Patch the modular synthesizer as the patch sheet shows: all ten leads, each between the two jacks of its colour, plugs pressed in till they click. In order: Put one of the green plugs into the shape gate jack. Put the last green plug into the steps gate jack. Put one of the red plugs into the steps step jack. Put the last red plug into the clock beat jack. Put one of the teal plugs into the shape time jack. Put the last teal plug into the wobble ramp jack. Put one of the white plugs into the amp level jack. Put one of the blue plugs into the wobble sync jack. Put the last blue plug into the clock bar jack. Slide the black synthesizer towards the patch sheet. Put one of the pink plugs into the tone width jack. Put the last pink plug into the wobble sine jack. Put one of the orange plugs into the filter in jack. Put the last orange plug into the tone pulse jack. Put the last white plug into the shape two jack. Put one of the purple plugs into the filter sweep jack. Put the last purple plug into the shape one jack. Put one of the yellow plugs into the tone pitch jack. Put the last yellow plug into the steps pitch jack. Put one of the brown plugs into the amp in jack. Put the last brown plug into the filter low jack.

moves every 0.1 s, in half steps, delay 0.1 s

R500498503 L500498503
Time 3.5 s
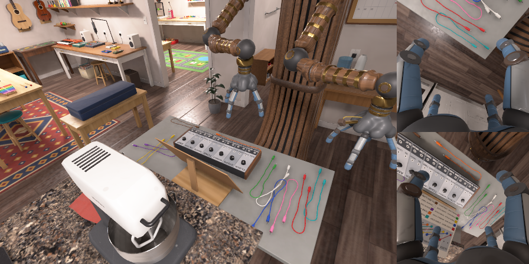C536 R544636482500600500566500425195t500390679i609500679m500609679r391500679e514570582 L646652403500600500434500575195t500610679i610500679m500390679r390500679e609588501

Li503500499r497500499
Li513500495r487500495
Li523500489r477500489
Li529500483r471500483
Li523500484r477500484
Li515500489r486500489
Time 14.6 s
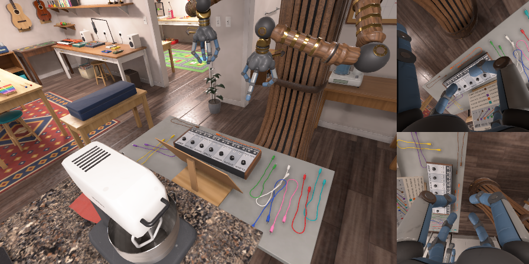C536 R503594554500600500597500525052t500464679i535500679m500536679r465500679e491537656 L568618502504598517584506446044t500532663i644500660m500468663r354500658e658573448

L541514516492518496500e502474478
L539512510492516499500e507476479
L537510504493514501500e511476478
L536506500494512502500e512478480
L533504496493512503500e515478480
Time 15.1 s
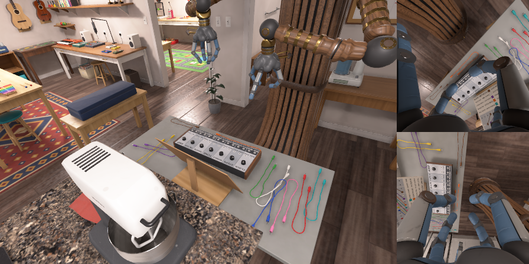C536 R503594554500600500597500525052t500464679i535500679m500536679r465500679e491537656 L578621504506599509575501433044t500532663i644500660m500468663r354500658e661567442

L529502495493510503500e515480483
L526500494495508504500e514480486
L522500495495508504500e514482486
L520500497495506504500e511486488
L519498498495506504500e512488490
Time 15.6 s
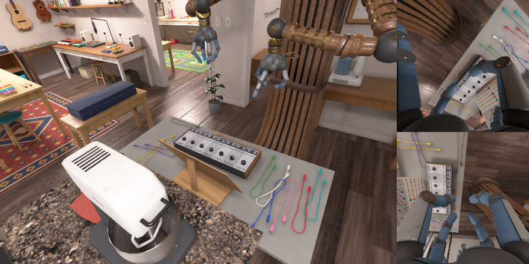C536 R503594553500600500597500525052t500464679i535500679m500536679r465500679e491537656 L584622502502600502569500427044t500532663i644500660m500468663r354500658e665562438

L516498495497504503500e511488491
L513498497498504501500
L509498498498504501500
L507498499498502501500
hold
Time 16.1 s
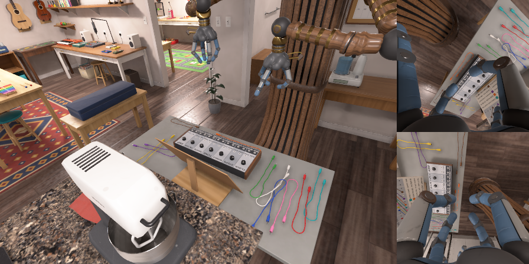C536 R503594553500600500597500525052t500464679i535500679m500536679r465500679e491537656 L587621501500600500566500425044t500532663i644500660m500468663r354500658e668560437

hold
hold
B505500506
B514501518
B524502531
B532503540
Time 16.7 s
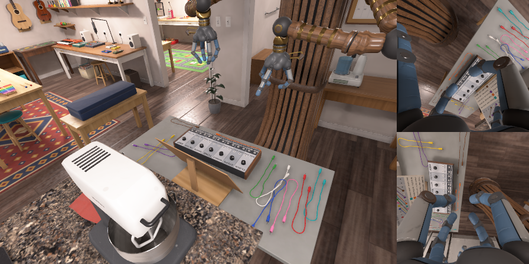C536 R502594547500600499596501528052t500464679i536500679m500536679r465500679e484537644 L588621498500600499569499428044t500532663i644500660m500468663r354500658e672560434

B537503545
B537503545
B532503540
B524503531
B513501518
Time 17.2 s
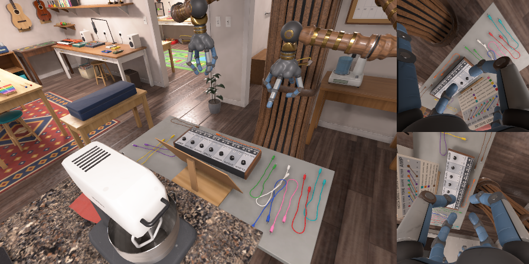C536 R497595507500600500590500543052t500464679i536500679m500536679r465500679e465537605 L590622473501600501580500440044t500532663i644500660m500468663r354500658e684560426

hold
hold
hold
hold
hold
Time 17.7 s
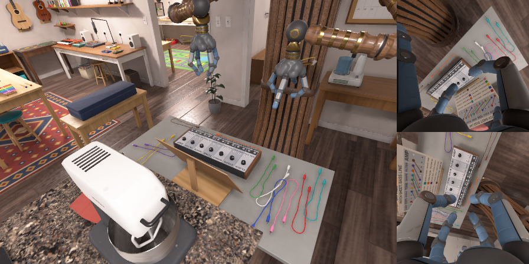C536 R499594506500600499589500545052t500464679i536500679m500536679r465500679e465537603 L592621473500600500581500441044t500532663i644500660m500468663r354500658e684560427

hold
hold
hold
hold
hold
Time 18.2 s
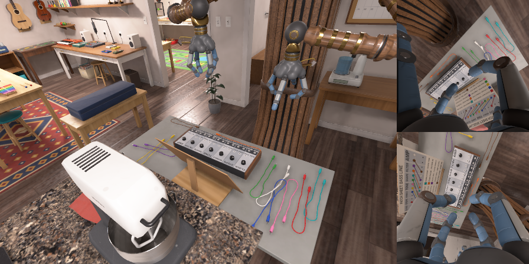C536 R498594504500600500589500545052t500464679i536500679m500536679r465500679e464537603 L591621472501600500581500441044t500532663i644500660m500468663r354500658e684560426

R503500501 L503500501
R502508499e499508494 L502508499e497508499
R502516499e499518494 L502518499e497518499
R502524499e500528496 L502526499e497526499
R503532501e500534496 L503532501e497534499
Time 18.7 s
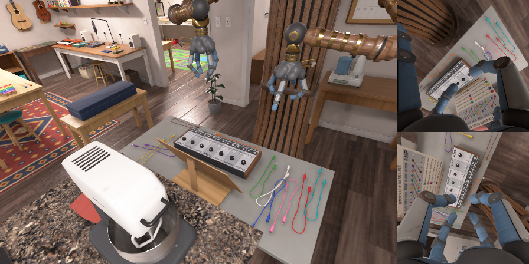C536 R498597505500600500589500545052t500464679i536500679m500536679r465500679e464541602 L591624472501600500581500441044t500532663i644500660m500468663r354500658e684563426

R504542503e500542496 L504542503e500542500
R504548503e501546497 L504548503e501544502
R503548501e501546497 L503548501e501542502
R503542501e500542496 L503544501e498540501
R503538501e500540496 L503540501e497540499
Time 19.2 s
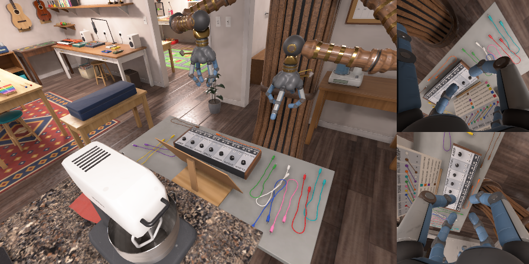C536 R498610505500600500589500545052t500464679i536500679m500536679r465500679e465553603 L592637472500600500581500441044t500532663i644500660m500468663r354500658e685575427

R503538501e500540496 L503538501e497540499
R503538501e500540496 L503538501e497540499
R503540501e500540496 L503540501e498540501
R503538501e500540496 L503538501e498540501
R503534501e500538496 L503536501e497538499
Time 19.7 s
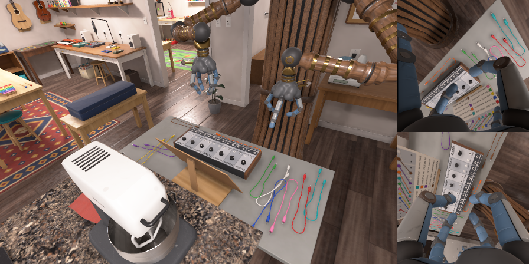C536 R498621505500600500589500545052t500464679i536500679m500536679r465500679e465564603 L592648472501600500581500441044t500532663i644500660m500468663r354500658e685586427

R503534501e498538496 L501536502e497538499
R503538501e500540496 L501538502e497538499
R503538501e500540496 L503538501e499538498
R503538501e498540496 L503540501e500540500
R503536501e498538496 L503538501e499540498
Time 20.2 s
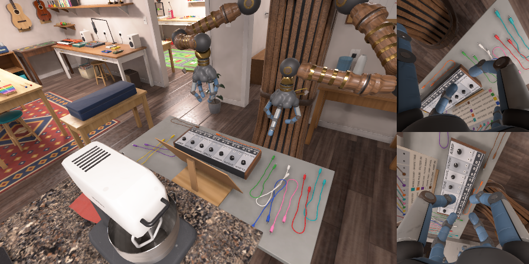C536 R498632505500600500589500545052t500464679i536500679m500536679r465500679e465575603 L591659472500600500581500441044t500532663i644500660m500468663r354500658e685597427

R504540503e499540498 L503540501e499540498
R501540502e501542497 L503540501e498542501
R501538502e500540496 L503538501e498540501
R503536501e500540496 L503538501e497538499
R503536501e500540496 L503538501e497540499
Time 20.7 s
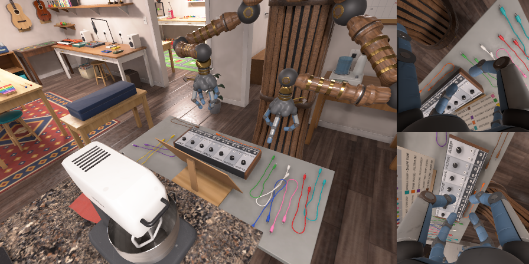C536 R498643505500600500589500545052t500464679i536500679m500536679r465500679e465586603 L592670472500600500581500441044t500532663i644500660m500468663r354500658e685608427

R503538501e500540496 L502538499e497540499
R503538501e500540496 L500538500e497540499
R503536501e500538496 L501536502e497540499
R503530501e497536495 L504530503e497538499
R503520501e497528495 L503520501e498530496
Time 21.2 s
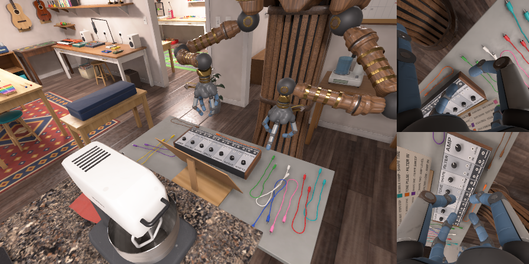C536 R498654505500600500589500545052t500464679i536500679m500536679r465500679e465597603 L591681472500600500581500441044t500532663i644500660m500468663r354500658e684619427

R503510501 L503512501e496516497
L503504501
hold
hold
hold
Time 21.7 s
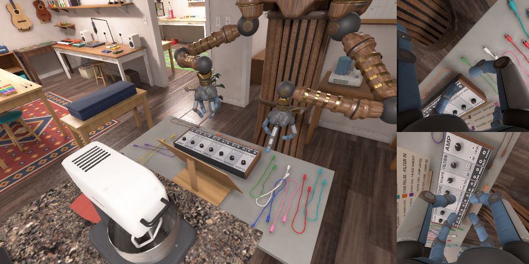C536 R498656505500600500589500545052t500464679i536500679m500536679r465500679e464599602 L592683472500600500581500441044t500532663i644500660m500468663r354500658e684621426

L501512502
L501528502
L503550501
L504568503
L502576504
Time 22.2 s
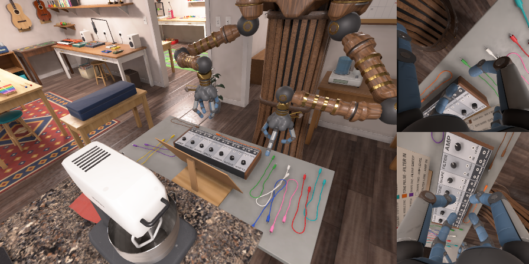C536 R498656505500600500589500545052t500464679i536500679m500536679r465500679e464599602 L592694472501600500581499441044t500532663i644500660m500468663r354500658e685624428

L501574502
L503556501499500503500
L503534501
L503514501
hold
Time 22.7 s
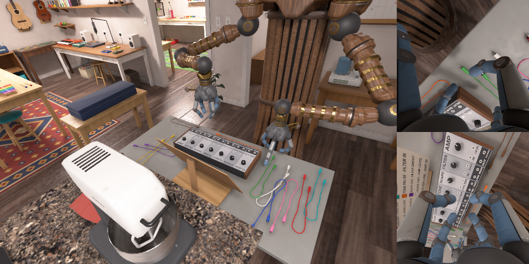C536 R498656505500600500589500545052t500464679i536500679m500536679r465500679e464599602 L591707472500600500581500441044t500532663i644500660m500468663r354500658e687628431

hold
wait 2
L502500499
L501500497
hold
L501498502
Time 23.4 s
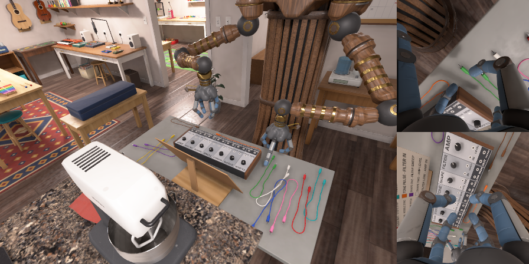C536 R498656505500600500589500545052t500464679i536500679m500536679r465500679e464599602 L591707472500600500581500441044t500532663i644500660m500468663r354500658e687627431

hold
hold
L504524503t500497500i502500498m500505500
L504548504
L504554504t500495500m500505500
L502550504t500495500m500505500
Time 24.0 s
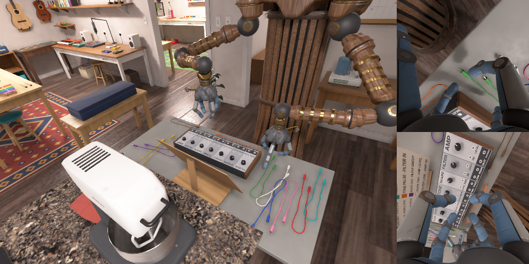C536 R498656505500600500589500545052t500464679i536500679m500536679r465500679e464599602 L592715472500600500581500441037t500529663i643500661m500472663r354500657e687630433

L502536504t500495500m500505500
L504518503t500496500m500505500
L503506501t500496500m500505500
Lt500496500m500505500
Lt500496500m500505500
